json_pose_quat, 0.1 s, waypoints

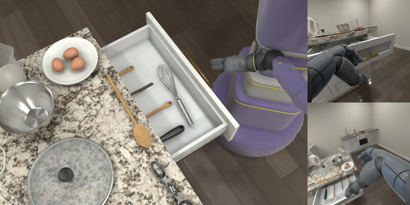R 480 -56 629, -8 76 -64, 100 9 -1, 83, tips 17 -11 104, 26 92 107, 7 92 107. L 283 214 70, 51 -36 -78, -78 -57 -26, 36, tips 17 -14 105, 26 -66 106, 7 -66 106. Camera 329 895 1084, 14 -41 -90, -97 -24 -4
{"right": {"position": [0.480, -0.056, 0.629], "rotation": [0.316, -0.613, -0.667, -0.281], "gripper": 0.083, "thumb": [0.017, -0.011, 0.104], "index": [0.026, 0.092, 0.107], "middle": [0.007, 0.092, 0.107]}, "left": {"position": [0.283, 0.214, 0.070], "rotation": [0.030, 0.821, -0.465, 0.330], "gripper": 0.036, "thumb": [0.017, -0.014, 0.105], "index": [0.026, -0.066, 0.106], "middle": [0.007, -0.066, 0.106]}}

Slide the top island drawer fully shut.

{"right": {"position": [0.480, -0.055, 0.629], "rotation": [0.316, -0.614, -0.667, -0.280]}, "left": {"position": [0.292, 0.223, 0.027], "rotation": [0.055, 0.829, -0.454, 0.321], "gripper": 0.037, "thumb": [0.016, -0.015, 0.105], "middle": [0.007, -0.067, 0.106]}}
